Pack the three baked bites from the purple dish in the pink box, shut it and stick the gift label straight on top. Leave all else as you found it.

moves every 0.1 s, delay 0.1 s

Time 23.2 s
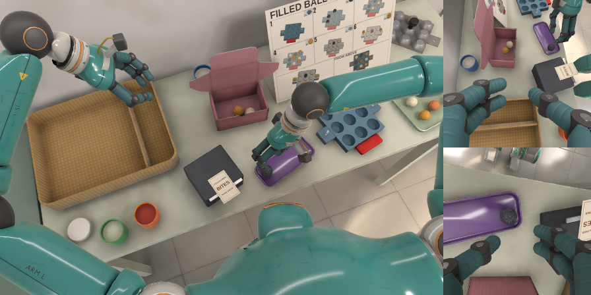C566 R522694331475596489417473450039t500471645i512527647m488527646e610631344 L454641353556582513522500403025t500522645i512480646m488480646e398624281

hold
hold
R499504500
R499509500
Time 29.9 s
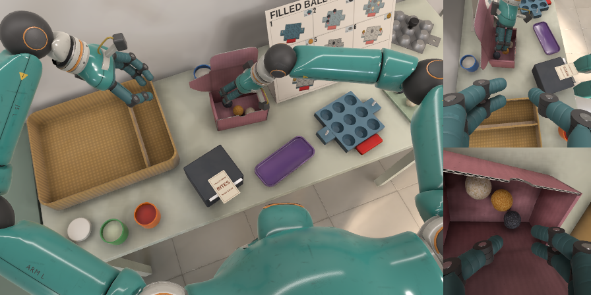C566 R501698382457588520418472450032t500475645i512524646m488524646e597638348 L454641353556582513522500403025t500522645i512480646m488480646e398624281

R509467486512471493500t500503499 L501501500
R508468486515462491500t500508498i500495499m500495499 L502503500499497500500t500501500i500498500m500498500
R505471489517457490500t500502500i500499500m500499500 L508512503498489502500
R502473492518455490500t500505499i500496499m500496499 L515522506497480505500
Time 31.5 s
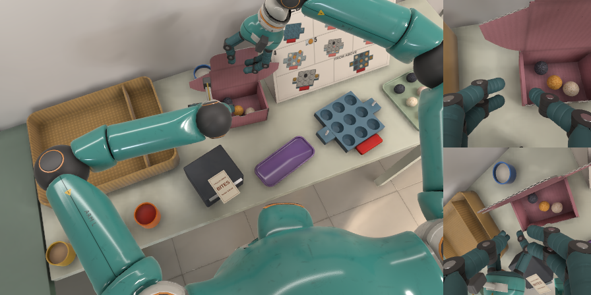C566 R504658380462593504592538495023t500479645i512520647m488520647e592622347 L486690366490580559599501514028t500523645i512478646m488478646e420641308

R498491511516452498500 L501503501
R499492513516452499500
R500494513516453499500
R500494513515453500500
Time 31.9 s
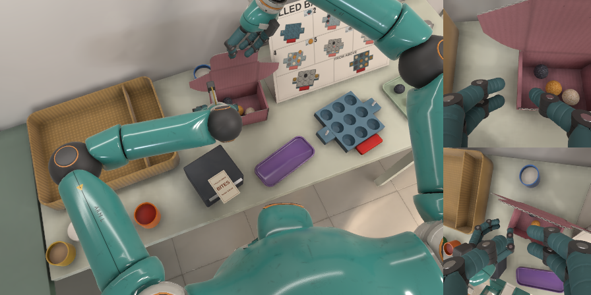C566 R504654384464593499571528565023t500479645i512520647m488520647e585622347 L487692367487579560598500522028t500523645i512478646m488478646e423643310

R501495512515453500500
R501498512514454500500
R501498511512459501500
R500499508509470501500
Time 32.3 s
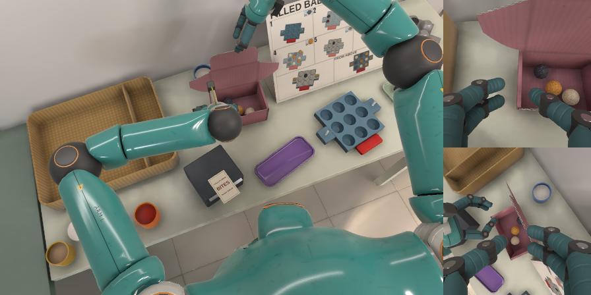C566 R504652390466594494510510599023t500479645i512520647m488520647e577621347 L487692367487579560598500521028t500523645i512478646m488478646e423643310

R500500505506481501500
R501500502503491500500
hold
hold
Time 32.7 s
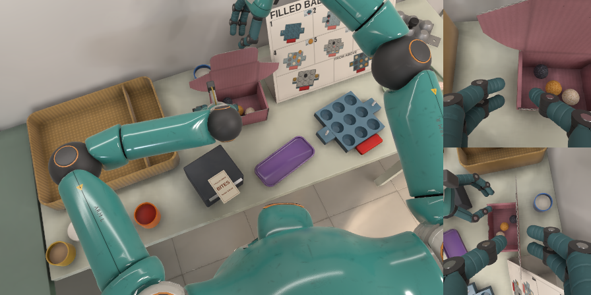C566 R504651392467594492478501598023t500479645i512520647m488520647e573620346 L487692367487579560598500521028t500523645i512478646m488478646e423643310

hold
R500502501 L500502501
R500505501 L500504503500499500500
R500511501 L501509505
R501516501501500501500 L501513507
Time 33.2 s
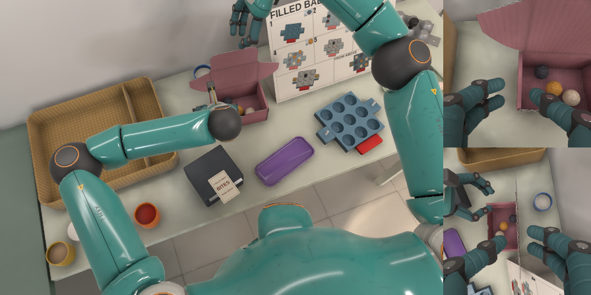C566 R504652392467594492478500598023t500479645i512520647m488520647e573621346 L487693367487579560598500522028t500523645i512478646m488478646e423644310

R501519501 L500516508
R501519500t500503500i500496500m500496500 L499517507501500500500t500497500i500503500m500503500
R500518500t500504500i500495500m500495500 L499517506t500496500i500504500m500504500
R500515500t500504500i500495500m500495500 L499515504
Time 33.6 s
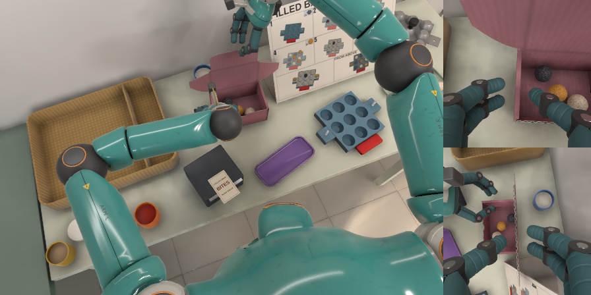C566 R505660393466594493478499598022t500480645i512519647m488519647e577626348 L487700371486579560597500522027t500522645i512478646m488478646e424648311

R500509500t500504500i500495500m500495500 L499510503t500496500i500504500m500504500
R500505500t500504500i500495500m500495500 L500506502t500496500i500504500m500504500
Rt500504500i500495500m500495500 Lt500496500i500504500m500504500
Rt500504501i500495500m500495500 Lt500496500i500504500m500504500
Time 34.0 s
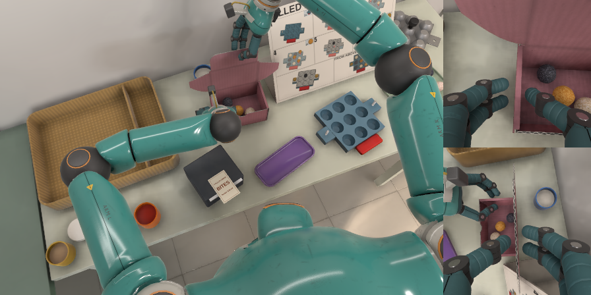C566 R505665393466594493478499598011t500485645i512513647m488513647e578628348 L487704372486579560597500522017t500517645i512483646m488483646e425650311

Rt500504501i500495500m500495500 Lt500496500i500504500m500504500
Rt500505500i500494500m500494500 Lt500496500i500504500m500504500
Rt500506500 Lt500496500i500504500m500504500
Rt500503499i500498499m500498499 Lt500496500i500504500m500504500
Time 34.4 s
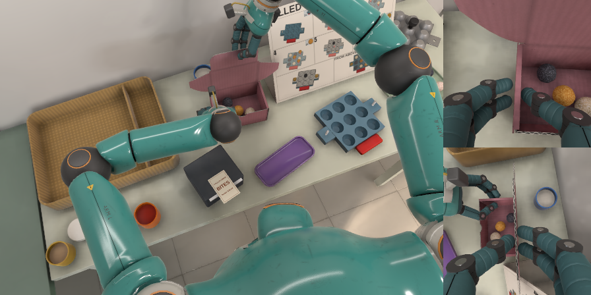C566 R505665393466594493478499598001t500489646i512507647m488507647e578628348 L487705372487579560597500522008t500513645i512487646m488487646e425650311

Rt500507496i500495497m500495497 Lt500501500i500504500m500504500
Rt500512493i500491495m500491495 Lt500499500i500499500m500499500
R500500497t500513493i500490495m500490495 L500500498t500495498i500503499m500503499
R500500494t500512494 L500500495t500489495i500506497m500506497
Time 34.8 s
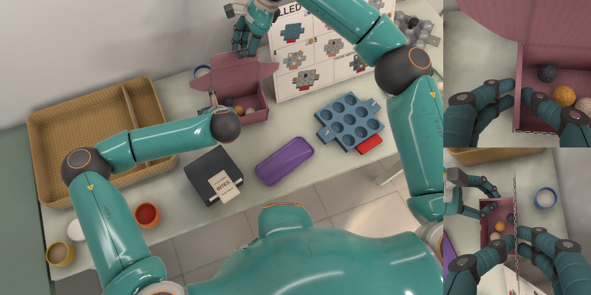C566 R505665393466594493478499598000t500491645i512506646m488506646e578628348 L487705372486579560597500522005t500512646i512490647m488490647e425650311

R500499489 L500501490t500487494i500509496m500509496
R501499485 L500500486t500489495m500509496
R501500483503501500500 L500500485499500500500t500489495
R501501482507500501500 L500500486
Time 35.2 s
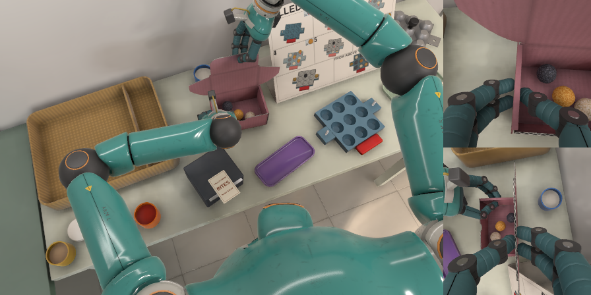C566 R505665388466594493478499598000t500492645i512506646m488506646e582629348 L487705368487579560597500522002t500509645i512490646m488490646e424651310

R502502482515499503500 L500500490
R503504483522498504500 L500500494
R504507484525497504500
R503510487524496503500
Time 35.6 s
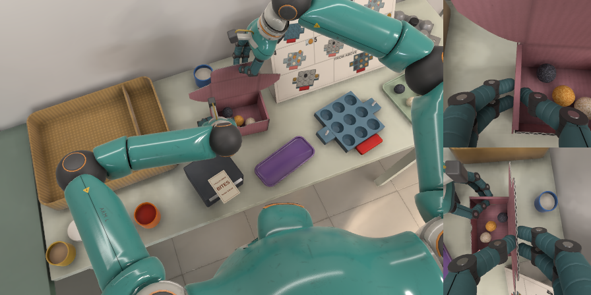C566 R505665381463592514478477595000t500492645i512506646m488505646e595630348 L487705363487579560597500522002t500510645i512490646m488491646e423651309

R502514491523495502500
R502517495522495500500 L499500500
R501521497521496499500
R501520499521497498500
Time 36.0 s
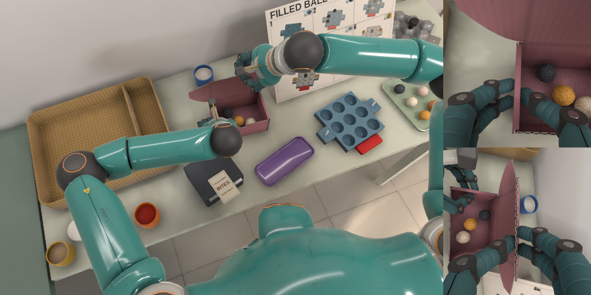C566 R506669377457580542473444578000t500492645i512507646m488506646e605632346 L487705363487579560597500522002t500510645i512491646m488491646e423651309

R500521501521498498500
R500521503521499498500
R500520503519499498500
R500517504515500498500
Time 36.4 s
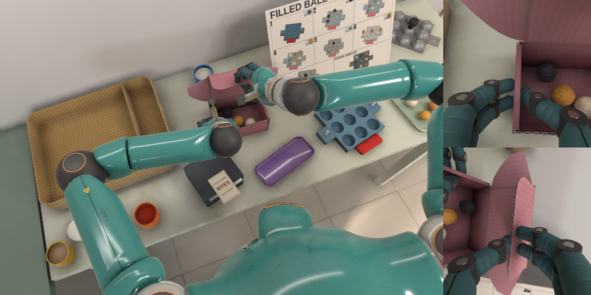C566 R506676377456563564470422555000t500490646i512506646m488506646e606639346 L487705363487579560597500522002t500510645i512491646m488491646e423651309

R500513503509501498500
R500509502504501498500
R501503501497500498500
R502498499490500499500
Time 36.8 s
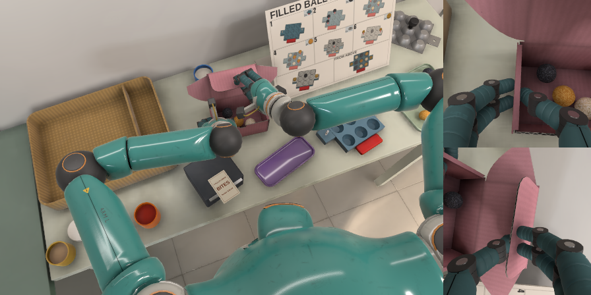C566 R506679378456551574470414541000t500490646i512507646m488506646e605644346 L487705363486579560597500522002t500509645i512491646m488491646e422651309

R502491496484501499500
R503485494479501499500t500512494i500491497m500492497 Lt500491496i500507497m500507497
R503484493478501500500t500505498i500497499m500497499 Lt500496499i500503499m500503499
R503485493481502500500t500499500i500501500m500501500 Lt500501500i500499500m500499500
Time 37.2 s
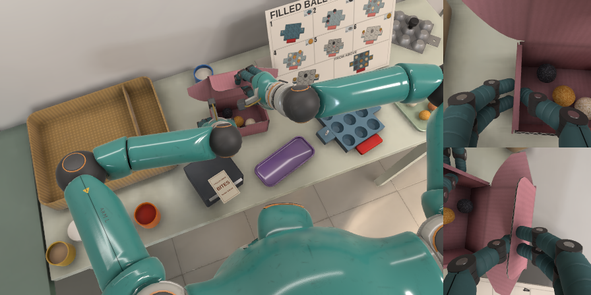C566 R506675375456565562471424558000t500490646i512506646m488506646e607638346 L487705363486579560597500522002t500510645i512491646m488491646e422651309

R502487496485502500500t500498500i500503500m500503500 Lt500502500i500498500m500498500
R501490498488501500500t500497500i500504500m500504500 L500500500t500503500i500497500m500497500
R501489495491501499500t500496500i500505500m500505500 L500497499t500504500i500496500m500496500
R503485491494501499500t500490500i500511501m500511501 L501492497t500508500i500492500m500493500
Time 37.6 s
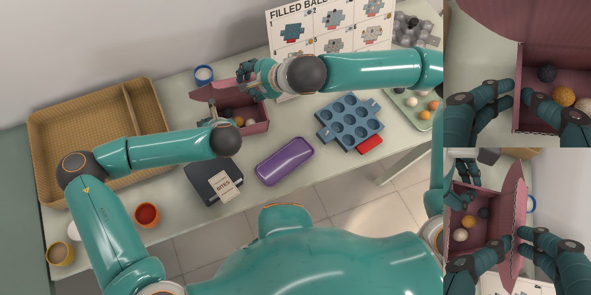C566 R507670373457577546473440575003t500488646i512509646m488508646e607632345 L487705363486579560597500522006t500512645i512489646m488488646e422651309

R511484493493501500500t500492500 L501484495500501501500m500493500
R522486500489501500500 L500478493499503501500t500505500
R533494515483502498500m500504500 L496473495495509502500t500503500
R538505529477503497500 L491471499491517504500
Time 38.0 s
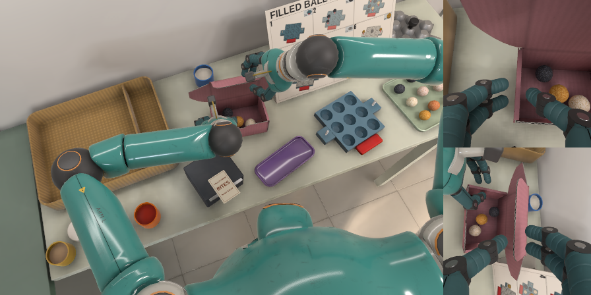C566 R512663370458583537474450583022t500479646i512518647m488518647e610628344 L487698361487579560598501520021t500520645i512482646m488482646e421647309

R536515536474504496500 L485472503488526506500
R530522537474504496500 L481473506486534507500
R522521529479503496500 L480474510487537506500e482469480
R514515520486502497500 L482476512488538504500
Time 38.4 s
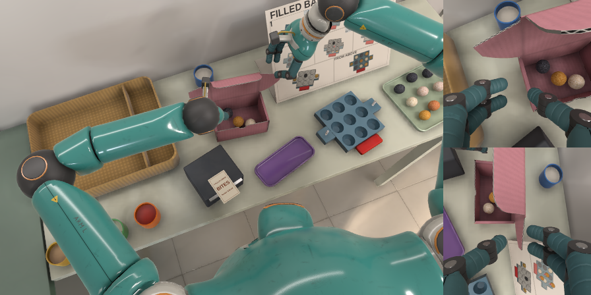C566 R528669384464593505477485596024t500479646i512519647m488520647e612631344 L481686361500588548598510482023t500521645i512481646m488481646e413634302

R508508512492501498500 L485478514490539503500
L486483517491540501500
R501501502500501499500 L487486520493540500500
L487490521495539498500
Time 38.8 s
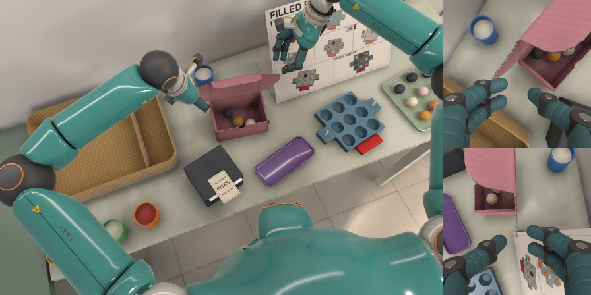C566 R532673389466594492478501598024t500479646i512519647m488520647e606633345 L475676367519594528571507430023t500521645i512481646m488481646e410628299

L489494519496535497500
L492498514498526497500
L495500509500516498500
hold
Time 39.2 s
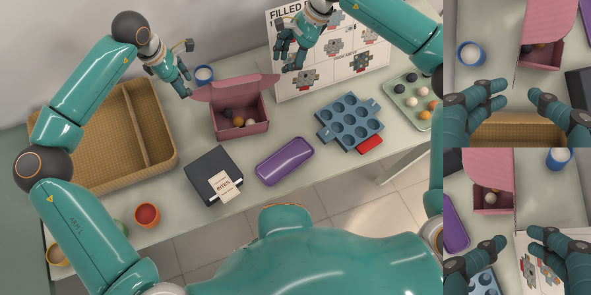C566 R532673390467594493479500598024t500479646i512519647m488520647e606633345 L470673375533594509528500404023t500521645i512481646m488481646e416631305

hold
hold
R500500500
R499501499 L500501500500501501500
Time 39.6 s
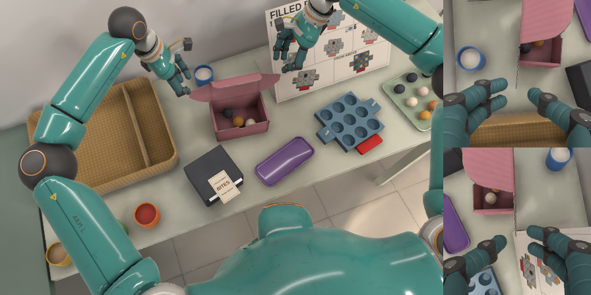C566 R532673390467594493479500598024t500479646i512519647m488520647e606633345 L470673376534594508522500403023t500521645i512481646m488481646e417631305

R497504498500500499500 L502504501
R496509498 L506508502500501502500
R494515497501501498500 L508514503500501503500
R493518497t500506500i500494500m500495500 L509517503500501502500t500496500i500504500m500504500
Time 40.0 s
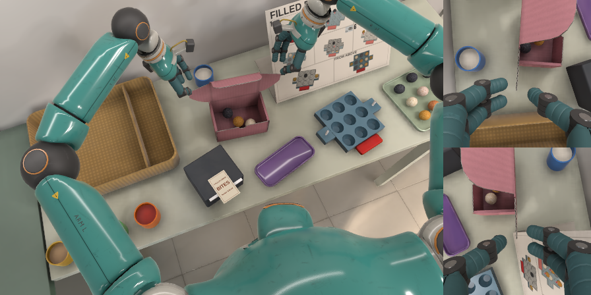C566 R531675389468594493479500598024t500479646i512519647m488520647e606634346 L471675376532594507521500402023t500521645i512481646m488481646e418632306

R493518498 L507519502500501501500
R494517498t500506500i500494500m500495500 L506517501t500496501i500504501
R495512499t500506500i500494500m500495500 L504513500t500496500i500504500m500504500
R497507499t500506500i500494500m500495500 L502507500t500495500i500504500m500504500
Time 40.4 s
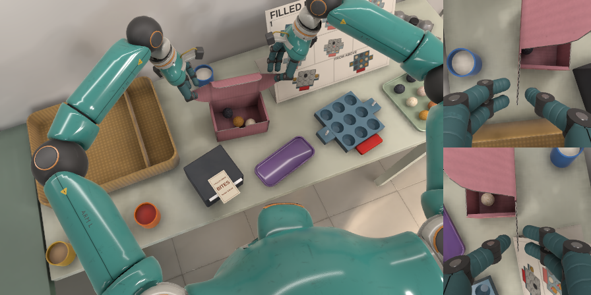C566 R528683388469595494480500598013t500484646i512514647m488516647e605637346 L474682377530595507520501402017t500518645i512484646m488484646e420635308

R499504500t500506500i500494500m500495500 L501503500t500495500i500505500
R500502500t500506500i500494500m500495500 Lt500495500i500504500m500504500
Rt500505500i500495500m500495500 Lt500495500i500504500m500504500
Rt500501499i500499499m500495500 Lt500495500i500505500m500504500
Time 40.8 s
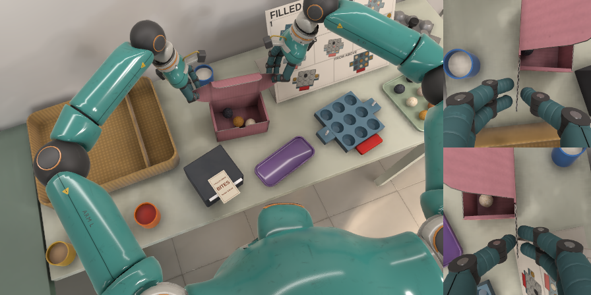C566 R528685388469595494480500598001t500491646i512508647m488510647e604638346 L475684377530595507520501402007t500512646i512489647m488488646e420636308

Rt500504498i500496498m500498499 Lt500495500i500505500m500504500
Rt500509495i500492496m500495497 Lt500496500i500505500m500504500
R500500500500501499500t500515493i500488495m500492496 Lt500500499i500500499m500502501
R500500498500504499500t500517492i500486494m500490495 L501501499500497501500t500494497i500504498m500503499
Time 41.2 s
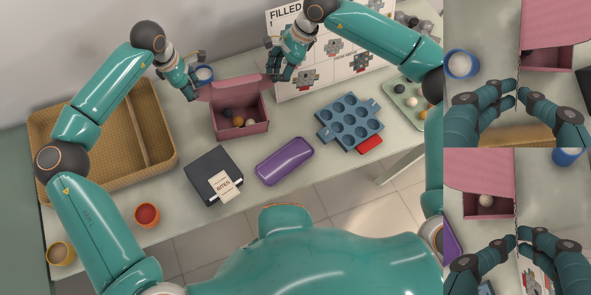C566 R528685388469595494480500598000t500492646i512507647m488508647e605638346 L475684377530595507520501402000t500508646i512492647m488491647e420636308

R500499496500507500500t500516492 L501501497500492500500t500489494i500508496m500507496
R500500494501514500500m500489495 L503500494500485500500t500484492i500512495m500510494
R500500491501522500500e514493496 L505500490500479500500
R499500488500526501500 L507500489501474500500t500486493
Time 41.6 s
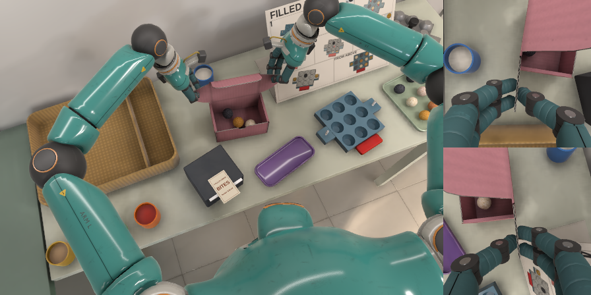C566 R528685386469595498492499600000t500494645i512507647m488508646e607638345 L475685376529595510532501405000t500507645i512493646m488492646e418636307

R497500487500528501500 L509500489501472499500m500511495
R494500487500530500500 L510500490500471499500
R492500487500530500500 L512500492500471499500e501490500
R490500488500529501500 L513500493500471499500
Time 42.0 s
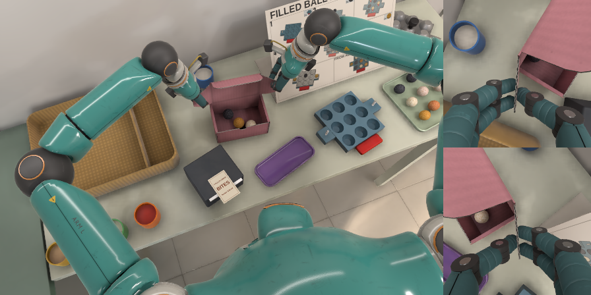C566 R527685381472595512534499594000t500494645i512507647m488508646e612635344 L478685371522595522568501426000t500506645i512492647m488492646e414633303

R489500489500529501500 L514500494500470499500
R488501491500529501500 L515500496500470500500t500487494i500514494m500509496
R487501492500529501500 L515500498501471500500
R487501493501528501500t500514493i500484493m500491496 L515501498502473500500
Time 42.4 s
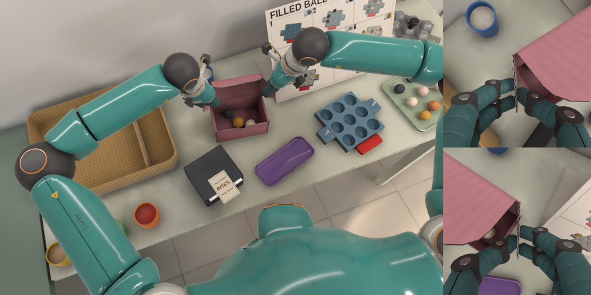C566 R524685377479595523572499570000t500494645i512508647m488507646e608633345 L483685369511595529593501464000t500506645i512491647m488493645e417630305

R488502493502526501500 L515502499503475500500
R490504492506519502500 L513504497507481500500
R494507491512512503500 L510506493512488502500i500516493m500508497
R497510489516506504500 L507509490516494503500
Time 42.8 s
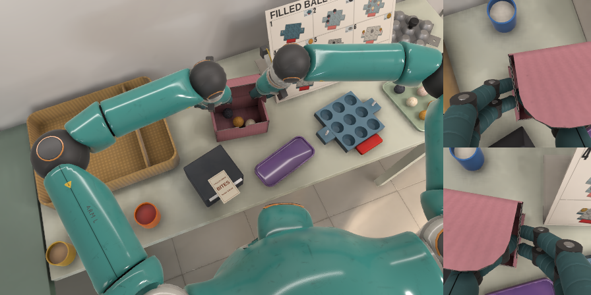C566 R520686374488593535593498538000t500494645i512509648m488506646e601632347 L488685368498593537600502501000t500506645i512490647m488494645e423629310

R499512488519501504500 L505512489519499504500
R501513489520499504500 L504513489520501504500
R502514490521499504500 L503514490520501504500
R502515492520500504500i500482492m500492497 L502515492520501504500
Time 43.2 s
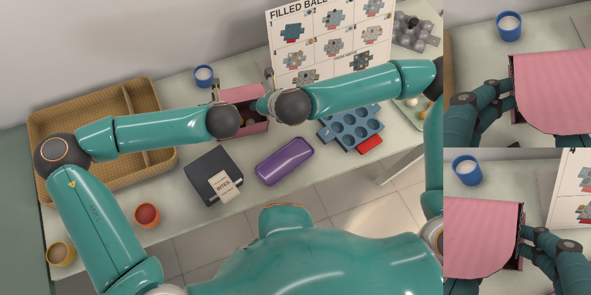C566 R520690370485579559595495531000t500494645i512509648m488506646e602636347 L489689364491579561600505508000t500506645i512490647m488494646e422632310

R501514493518500504500 L501514493519500504500
R501511495514500503500 L501511494514500503500
R501507497510500502500 L501507496509501502500
R500504499 L501504499505501501500e504503502
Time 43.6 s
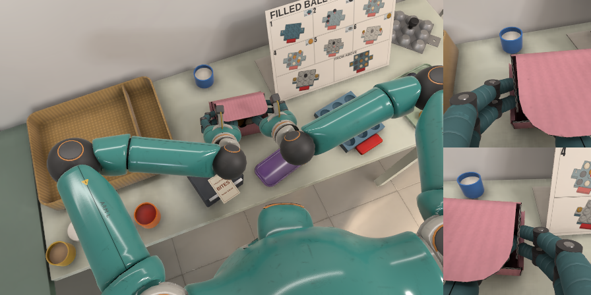C566 R521695367481560578595493529000t500494645i512508647m488507646e601645347 L489694361487560579599507510000t500506645i512491647m488493646e424641311

R499502499 L501502500502500501500e503499502
hold
hold
Lt500489495i500514494m500507497
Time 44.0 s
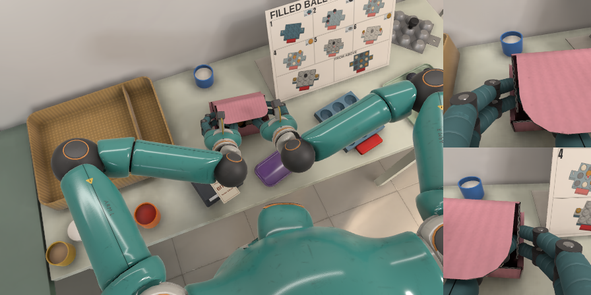C566 R521695367480556580596493528000t500494645i512508647m488507646e600646347 L489695361487556582599507511000t500506645i512491647m488493646e425642311

Lt500496498i500506498m500503499
Lt500501500i500499500m500499500
Lt500502500i500498500m500498500
Lt500503500i500497500m500497500
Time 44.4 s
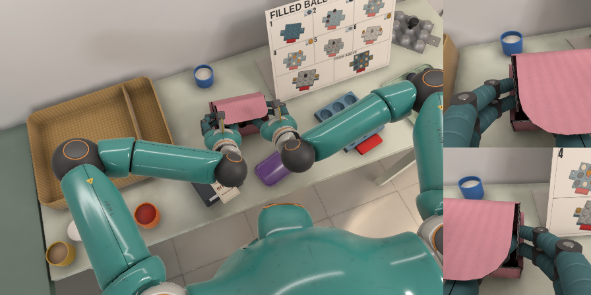C566 R521695367480556580596493528000t500494645i512508647m488507646e600646347 L489695360487556582599508511000t500507645i512490647m488493646e425642311

Lt500504500i500497500m500496500
Lt500510500i500492499m500491500
Li500491499m500491500
hold
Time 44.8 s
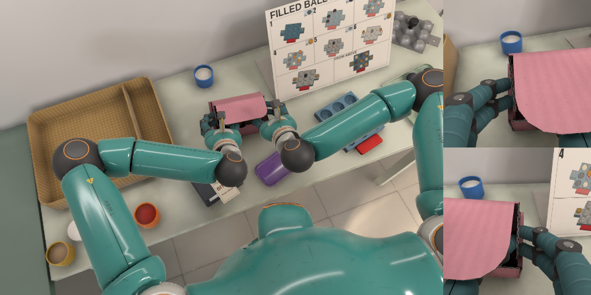C566 R521695367480556580596493529000t500494645i512508647m488507646e600646347 L490695361487556582599508510009t500512645i512485647m488488646e425642311

Lt500503500i500499500m500498500
Li500502500
hold
L500500499
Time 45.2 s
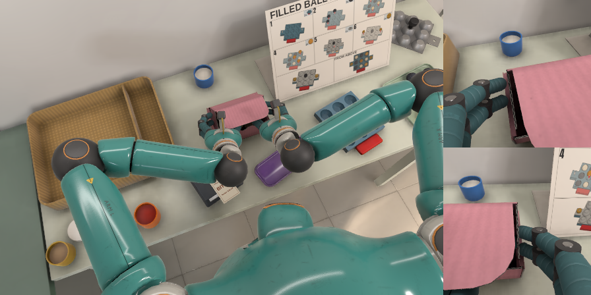C566 R521695367480556580595492529000t500494645i512507647m488507646e600646347 L490695361487556582599508510020t500519645i512480646m488482646e425642311

L501500494498500500500
L502500488496500499500t500503500i500498500m500497500
L498498481493500498500t500512500i500489500m500488500
Ri500485493m500490495 L493497476488500497500t500515500i500486500m500485500
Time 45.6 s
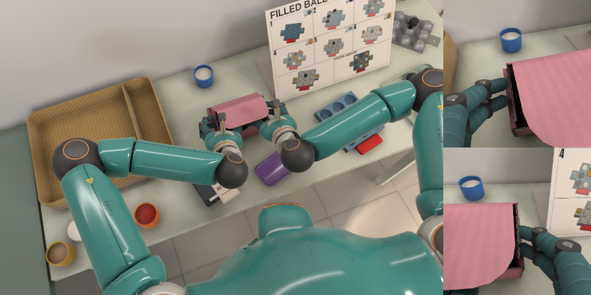C566 R521695367480556580595492529000t500493645i512507647m488507646e600646347 L490695358487558580599508510021t500519645i512481646m488482646e425641311

L482494478480500497500
L471492483473502497500t500501500i500499500m500499500
L472487490471508499500t500496500
L479482497472514503500
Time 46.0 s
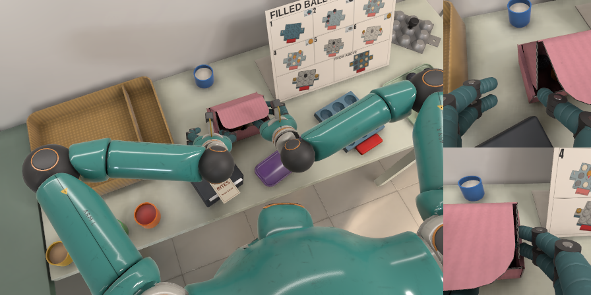C566 R521695367480556580595492529000t500494645i512507647m488507646e600646347 L482693348491579561600506507047t500533646i512469646m488469646e414633303

L492477504476522506500t500498500
L504475509480530508500
L510475513482534508500
L514476516482535506500
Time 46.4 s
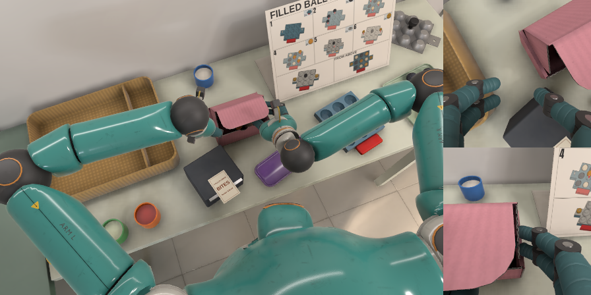C566 R521695367480556580595492529000t500493645i512507647m488507646e600646347 L478684349497595531595512472039t500529646i512472646m488472646e412622299

L518478519482535504500
L522481523483535502500
L526488526484535499500
L530495528485535497500
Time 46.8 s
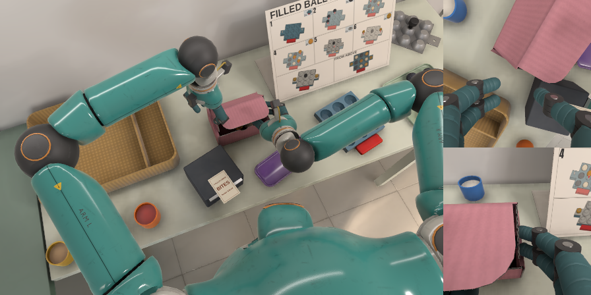C566 R521695367481556580596492529000t500494645i512507647m488507646e600646347 L486674356501600504566503425039t500529646i512472646m488472646e425619309

L529503525488531496500
Rt500512494i500487494m500492496 L526510519491524496500
Rt500505498i500495498m500496499 L517513508496515498500
Rt500499500i500501500m500501500 L508514499501507500500
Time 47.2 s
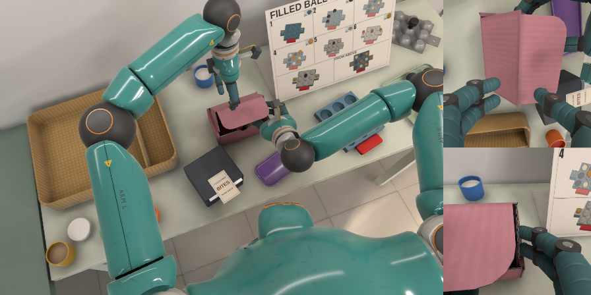C566 R521695367480556580596492529000t500493645i512507647m488507646e600646347 L499675366504599483526483405039t500529646i512472646m488472646e447624320

R501500497t500498500i500502500m500502500 L503511495
R502500493499500499500t500497500i500503500m500503500 L501508495502500500500
R506499486495500499500t500496500i500504500m500504500e502494500
R511497480490500498500t500497500i500502500m500502500
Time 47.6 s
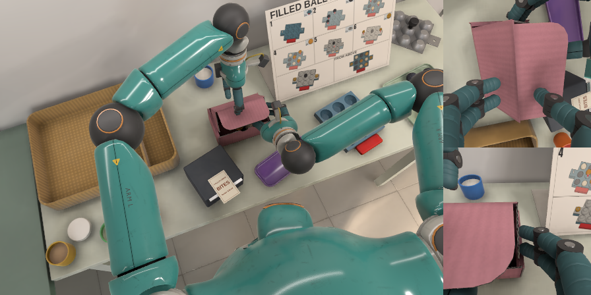C566 R521696365481557580595492529001t500491646i512509647m488509647e600646347 L501680364503599484520484403039t500529646i512472646m488472646e447627321

R521495484483500496500t500490500i500509500m500510500
R531494492477499494500t500494500i500504500m500505500
R534494502475493493500t500491500i500508499m500510500
R530494509476484493500t500486500i500514499m500514500
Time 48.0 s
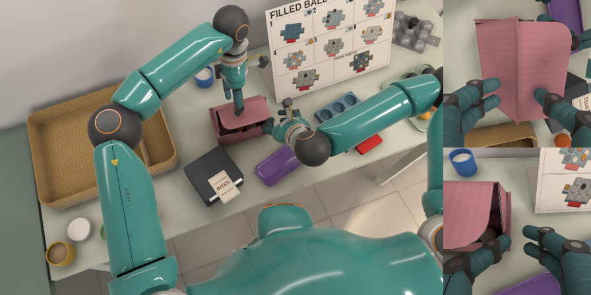C566 R530694359484575564595493531016t500483646i512516647m488516647e610639345 L501680364503599485520485403039t500529646i512472646m488472646e447627320

R519494514482475494500t500479500i500521500m500522500
R508495516489467495500t500480500i500521500m500521500e525482484
R501497517494463498500t500498500i500503500m500503500e517488488
R498498517497462501500t500497500i500504500m500504500
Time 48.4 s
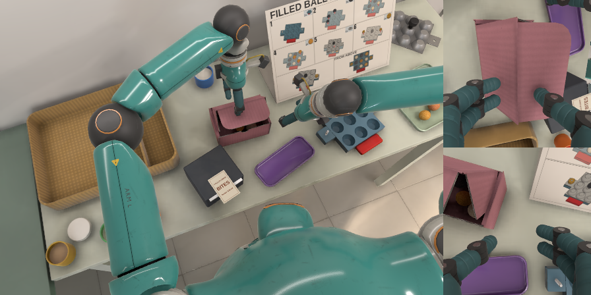C566 R539692363476591534577497563054t500464646i512534647m488536647e627629336 L502680364503599485520485403039t500529646i512472646m488472646e447627320

R495500515500463504500t500490500i500510500m500510500
R491502512502465509500t500480500i500521500m500520500
R488502511505466513500t500474499i500526499m500526499
R487502511507467516500t500477499i500524499m500523499
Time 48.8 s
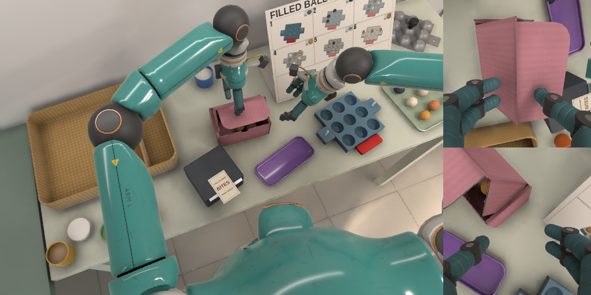C566 R536692369456589514533502594074t500454646i512544647m488546647e631631333 L501680364503599485520485403039t500529646i512472646m488472646e447627320

R487503510508469517500
R489502508507477514500t500492500
R493501505506485509500t500497500m500502500
R496501501503493505500
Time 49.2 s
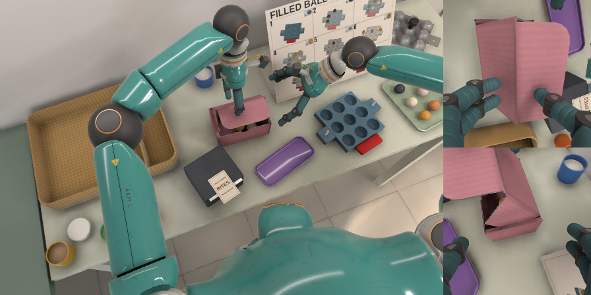C566 R530692373434575498491495599119t500431646i512568647m488568646e631642334 L502680365503599485520485403039t500529646i512472646m488472646e447627320

R499501499501498502500
R500500500
hold
hold
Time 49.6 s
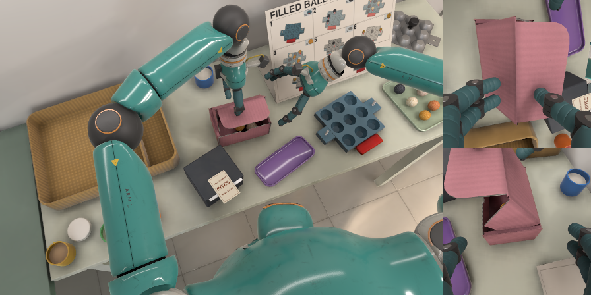C566 R529692374431572496485491598121t500430646i512568646m488569647e631644334 L501680364503599485520485403039t500529646i512472646m488472646e447626320

R500501499500499499500
R499502497500498499500
R496505496500496500500
R494508495499496500500
